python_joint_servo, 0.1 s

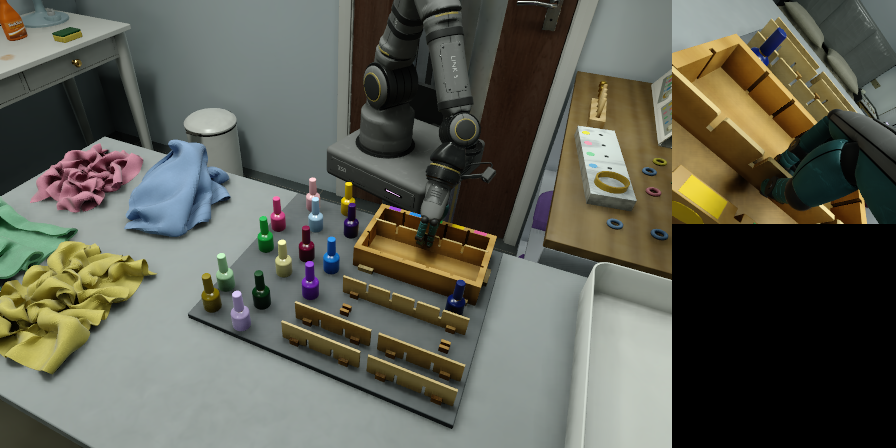R joints -72 9 -10 136 -76 30 118, 298 279 827, 5 -1 -100, 98 20 5, 1, tips 13 29 105, 17 42 105, 3 44 105. Torso joints 472. Base. Camera 948 589 1439, -59 -50 -64, -65 76 1
arm.servo_j([-1.262, 0.160, -0.171, 2.382, -1.321, 0.532, 2.055])
arm.gripper.move(0.001)
arm.move_thumb(0.013, 0.029, 0.105)
arm.move_index(0.017, 0.042, 0.105)
arm.move_middle(0.003, 0.044, 0.105)
torso.move(0.472)
base.move(0.000, 0.000, 0.000)

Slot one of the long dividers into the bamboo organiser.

arm.servo_j([-1.259, 0.141, -0.168, 2.381, -1.294, 0.539, 2.021])
arm.gripper.move(0.004)
arm.move_thumb(0.013, 0.028, 0.105)
arm.move_index(0.017, 0.045, 0.106)
arm.move_middle(0.003, 0.047, 0.105)
